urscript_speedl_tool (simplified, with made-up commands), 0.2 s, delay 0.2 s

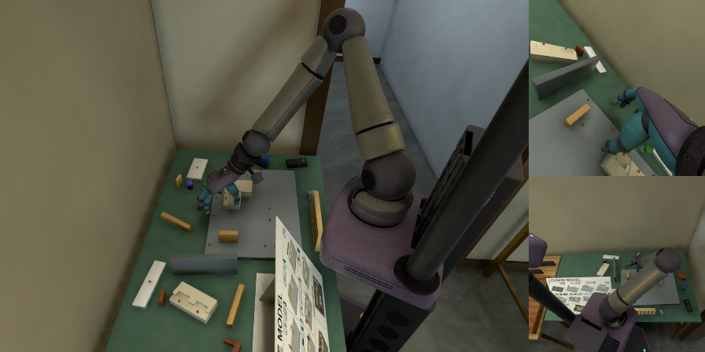R -99 770 692, 1 100 1, -95 2 -31, 77, tips 15 1 124, 24 93 125, 7 93 125, -10 40 66, -21 39 60. Base. Camera 889, 3 68 73, 100 -4 0

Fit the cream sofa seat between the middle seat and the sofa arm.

speedl(in_tool([0.183, 0.154, -0.004, 0.00, -0.01, -0.62]), a=5)
rq_move(49)
set_thumb([0.000, 0.000, 0.000])
set_index([0.000, 0.000, 0.000])
set_middle([0.000, 0.000, 0.000])
set_ring([0.000, 0.000, 0.000])
set_little([0.000, 0.000, 0.000])
set_base([0.000, 0.000, 0.00])
